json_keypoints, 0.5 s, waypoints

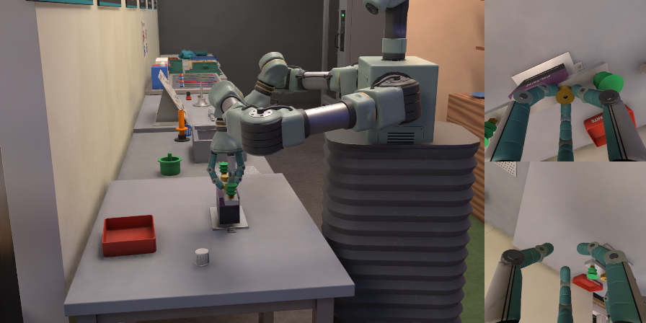R 459 -156 190, 40 6 -91, -31 95 -7, 43, tips 0 -30 147, 26 15 147, -26 15 147. L 478 143 118, -2 10 -100, -32 94 10, 24, tips 0 20 146, 17 -10 146, -18 -9 146. Base. Camera 311 1575 579, 9 -96 -27, -100 -9 -1
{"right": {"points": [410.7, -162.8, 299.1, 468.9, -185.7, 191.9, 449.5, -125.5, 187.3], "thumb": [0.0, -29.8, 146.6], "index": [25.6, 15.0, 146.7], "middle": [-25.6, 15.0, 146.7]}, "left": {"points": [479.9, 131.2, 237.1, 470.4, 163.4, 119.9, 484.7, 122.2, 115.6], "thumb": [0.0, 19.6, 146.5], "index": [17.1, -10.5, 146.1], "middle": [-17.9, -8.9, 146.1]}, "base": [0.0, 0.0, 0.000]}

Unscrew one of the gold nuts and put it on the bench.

{"right": {"thumb": [0.0, -30.5, 145.9], "index": [25.5, 15.3, 147.1], "middle": [-25.4, 15.2, 147.1]}, "left": {"points": [480.3, 130.5, 238.2, 468.2, 168.1, 121.7, 485.7, 117.3, 116.1], "thumb": [0.0, 25.5, 146.9], "index": [23.1, -13.0, 146.6], "middle": [-22.4, -11.8, 145.9]}, "base": [-0.1, -0.1, 0.000]}
